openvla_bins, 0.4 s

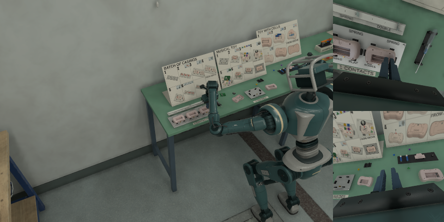R 958 -321 2117, -41 -5 91, 85 -39 36, 16. L 298 -34 2026, 0 65 76, 90 -33 28, 4. Base. Camera 2242, -6 -73 -68

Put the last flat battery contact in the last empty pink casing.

128 128 128 128 128 128 37 128 130 129 128 128 128 16 128 128 128
